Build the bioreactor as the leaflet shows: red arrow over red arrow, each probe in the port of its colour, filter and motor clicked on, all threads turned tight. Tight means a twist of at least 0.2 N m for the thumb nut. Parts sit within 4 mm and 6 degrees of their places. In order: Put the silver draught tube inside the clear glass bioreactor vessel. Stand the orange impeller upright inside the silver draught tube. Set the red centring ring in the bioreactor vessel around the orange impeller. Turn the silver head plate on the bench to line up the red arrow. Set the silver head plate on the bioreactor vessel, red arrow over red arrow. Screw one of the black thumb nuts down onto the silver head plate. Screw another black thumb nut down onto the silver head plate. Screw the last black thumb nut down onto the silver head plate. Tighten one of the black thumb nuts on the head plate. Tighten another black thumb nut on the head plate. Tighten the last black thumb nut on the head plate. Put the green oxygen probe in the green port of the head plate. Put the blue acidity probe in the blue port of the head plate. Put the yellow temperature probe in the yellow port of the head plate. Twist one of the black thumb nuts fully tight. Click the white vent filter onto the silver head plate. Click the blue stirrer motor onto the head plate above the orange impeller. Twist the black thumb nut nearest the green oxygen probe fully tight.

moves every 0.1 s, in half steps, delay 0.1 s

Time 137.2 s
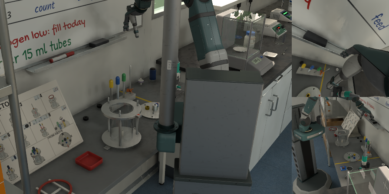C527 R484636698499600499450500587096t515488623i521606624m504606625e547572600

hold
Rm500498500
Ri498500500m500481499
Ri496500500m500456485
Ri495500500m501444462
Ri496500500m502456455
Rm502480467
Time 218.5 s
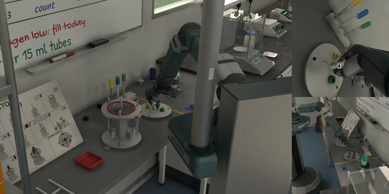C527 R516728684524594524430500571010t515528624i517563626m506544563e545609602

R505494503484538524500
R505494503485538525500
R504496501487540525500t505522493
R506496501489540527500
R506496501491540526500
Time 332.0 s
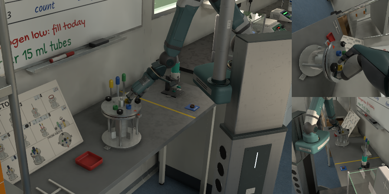C527 R490690622465587536429500429020t513520624i515566625m507543574e560561633

R522498477500494500500t505506500
R511498471500494500500t506509499
R513498485t506512499
R533498520498504500500t505514498
R537500542498508500500t502513498
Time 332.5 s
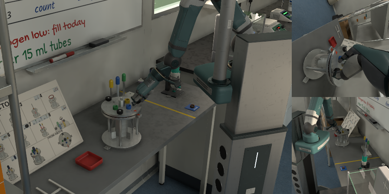C527 R495690618463587534433500426021t517521625i515570625m507543574e562560631

R513500534500508500500t500504499
R485500519t498497501
R475502517500506500500t497495501i499497500
R479502527500508500500i499496500
R490500533500508500500
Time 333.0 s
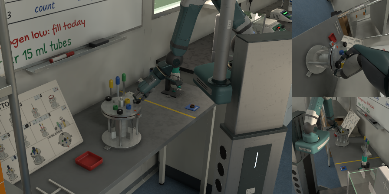C527 R497690624465587536429500430017t516526624i515573626m507543574e562559634

R487500515i500494499
R463500479500496500500
R459500459500492500500i501494499
R487500468500492500500i501500500
R517498482i500502500
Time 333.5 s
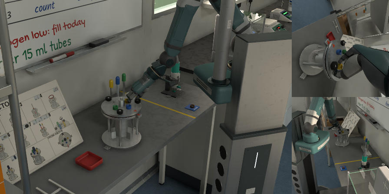C527 R489690622465587536429500430020t514520625i515567625m507543574e560561634

R527498484500494500500t503505500
R520498478500494500500t504506500
R511500471500494500500t506508499
R513500485t506511499
R534500520500504502500t506515498
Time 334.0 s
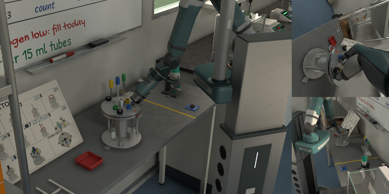C527 R494690618464587534433501426026t514515625i515570625m507543574e561560632

R536500540500508502500t503513498
R515498534500508500500t500505499
R485498519500506500500t498498500
R473500518500506500500t497495501
R478500525500506500500i499496500
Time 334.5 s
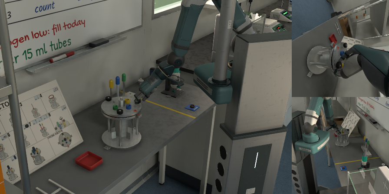C527 R497690623465587535429500429016t517527624i515573625m507543574e563559633

R490500533500508500500i500495500
R487500517i500494500
R464502481500496500500
R461500459500492500500i500495499
R487500468500492500500i500500499
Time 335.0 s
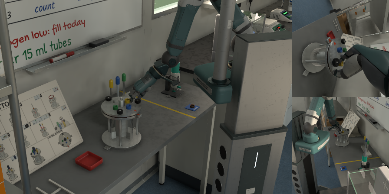C527 R491690625465587536428500430017t515524624i515568625m507543574e560560635

R517498482500494500500i500502500
R525498483500494500500
R520498476500494500500t504505500
R511500471500494500500t505508499
R516498487t506512499
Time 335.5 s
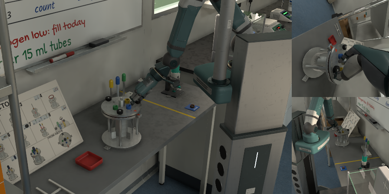C527 R494690619464587534432501427027t512515625i515569625m507543574e561561632

R534498520500504500500t506515498
R536500540500508500500t503514498
R513500534500508500500t500504499
R485500519500506500500t498498500
R473500518500506500500t498495501
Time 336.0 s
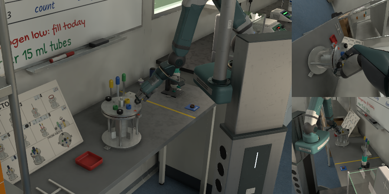C527 R499690623465587535430500429014t517529623i516573626m507543574e563559633

R479500527500506500500t498496501i499496500
R490500533500508500500i500495500
R500500529500506500500i500494499
R501500516500504500500
R502500508i500494499
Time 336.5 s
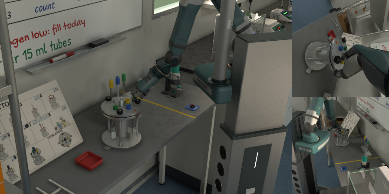C527 R495690629466587537426500433019t515524624i515572626m507543574e561560636

Ri500494499
hold
R489500488500498500500i501495499
R466500462500492500500
R462500451500490500500
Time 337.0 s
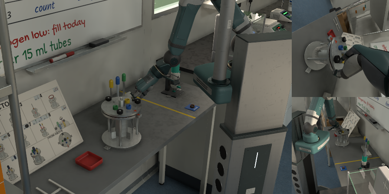C527 R494690628466587537427500432016t515524625i515567625m507543574e561560636

R489500465500492500500i500502501
R516500480i500503501
R527498482500494500500
R522498475500494500500t505505499i500502500
R511498471500494500500t506508499
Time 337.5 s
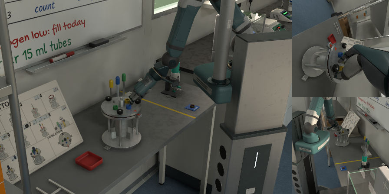C527 R493690620464587535431501427024t511517625i516569626m507543574e560561632

R505498473500494500500t507512499
R508498478500494502500t505515498
R511500485t503516498
hold
R504500497t499506499
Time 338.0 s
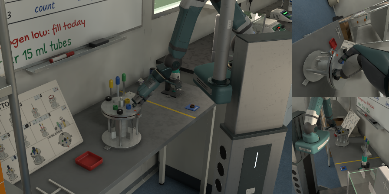C527 R496690615462586533434500424014t518528624i515570625m507543574e562560630

R502500498500500500500t497497501
Rt497494501
Rt498493501
R500496500
R500482500t499498500
R500466498
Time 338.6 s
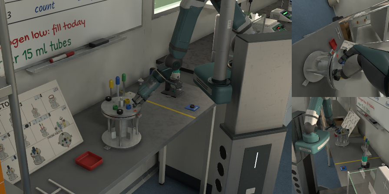C527 R496690615462587533435500424017t516525624i515570625m507543574e562560630

R485456485500496502500
R465456466503492504500
R443472450505488503500
R433494440505486505500
R435518440503486505500
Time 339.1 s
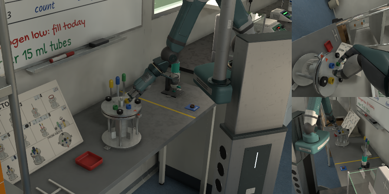C527 R489681609459585532439500421017t515524624i515570625m507543574e567557630

R444532444503488505500
R464542462503492504500
R484542481
R497528495
R502512500
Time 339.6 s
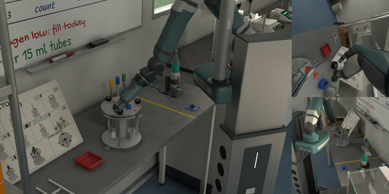C527 R477689598454583531445501416017t515524624i515570625m507543574e556566624

hold
R502500500
hold
hold
R524500507
R541500512
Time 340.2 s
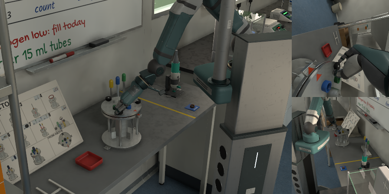C527 R477690598454583531445501416017t515524624i515570625m507543574e554567623

R524498509
R493500505i500495499
R475500509500504500500i500493499
R473500516i500493499
R479500527500506500500i500493499
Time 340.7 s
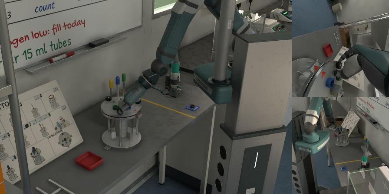C527 R479690600454583531445500416019t515524624i515573626m507543574e555566624

R485500525500506500500i500493499
R475500489500500500500i500492499
R464500452500494500500
R480500453500492500500i500498500
R509502476i500502500
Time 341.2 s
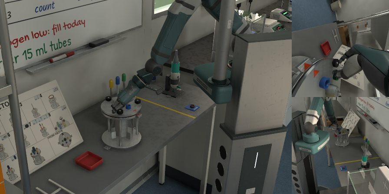C527 R473690599454583531444500417016t515524624i515566625m507543574e553569623

R526498489500496502500t503505500i500503501
R529498484500496502500t506507500
R522498475500494500500t508509499i500502500
R518500478t509512499i500501500
R529498515500502500500t511517499
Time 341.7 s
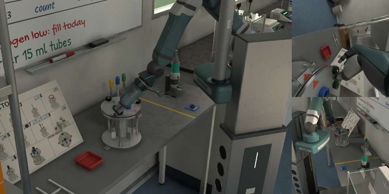C527 R476691594452583529448500414029t509512625i515569626m507543574e554568621

R541498551500508500500t511522498
R521500553500510500500t503511498
R492500532t498499500
R473500516500506500500t496494501
R466500523500506500500t496494501
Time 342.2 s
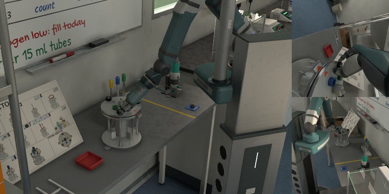C527 R482690599453583530446500416013t519530623i516572626m507543574e556566623

R470500534500508500500i499497499
R472502534i498494499
R466504494500500500500i499490499
R462500451500492500500i499490499
R481498447500492500500i500496499
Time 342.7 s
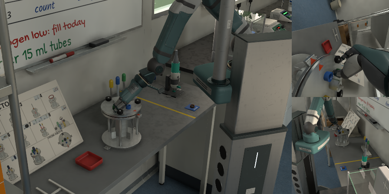C527 R475690603454583532443500418018t515524624i515571625m507543574e554568625

R509500474500494500500i500501500
R524498487
R527498482500496500500t505508500i500503501
R524500475500494500500t507509499
R517500472500494500500t510513499i500501500
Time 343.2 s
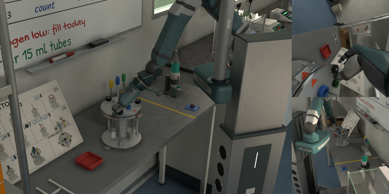C527 R475690595453583530447500415025t508516625i515569625m507543574e554568622

R520500478t514518499
R524498489500498500500t518524499
R518502511500502500500t514526497
R511502533500506500500t502507499
R494500540498508500500t496496501
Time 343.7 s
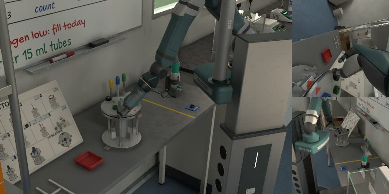C527 R480690591452583528450501413012t520530624i515570625m507543574e556567620

R476500531500506502500t493489502
R478502521506498509500
R491500508510488518500
R502498502509488515500t498498500
Rt499500500
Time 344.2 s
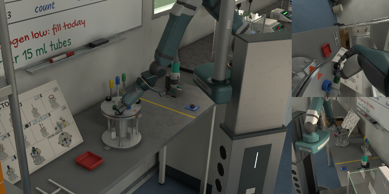C527 R477690598447579531450500413018t516524624i515570625m507543574e554568622

R500500500
hold
Rt500505500i500496500
hold
Rt500505500i500495500
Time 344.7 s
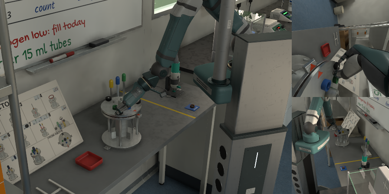C527 R477690598444577531452501412017t515524624i515569625m507543574e554568622

Rt500499500i500495500
Ri500495500
Rt501512497i501490497m500500499
Rt503526492i504480492m500500497
Rt504535487i505472487
